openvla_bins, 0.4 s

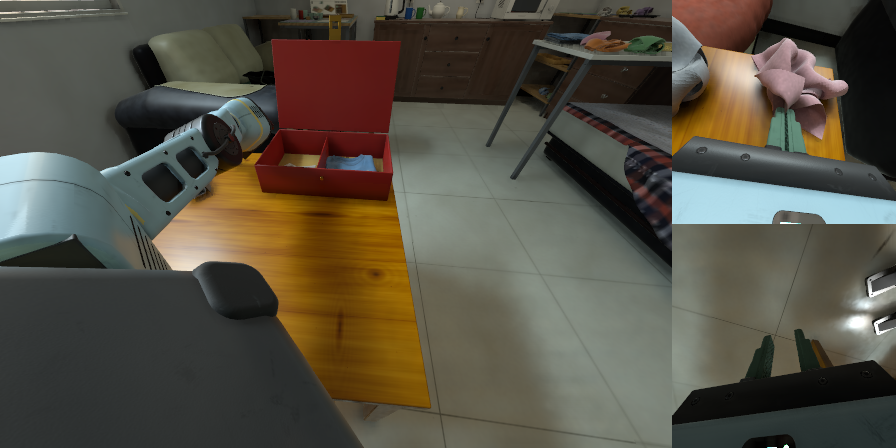R 342 472 261, -1 70 71, -91 29 -30, 30. L -390 -225 786, -75 36 55, 17 -69 70, 2. Base. Head 50 45. Camera 956, 0 -71 -71

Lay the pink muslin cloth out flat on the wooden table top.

128 128 128 128 128 128 70 127 115 111 139 142 123 2 128 128 128 128 128
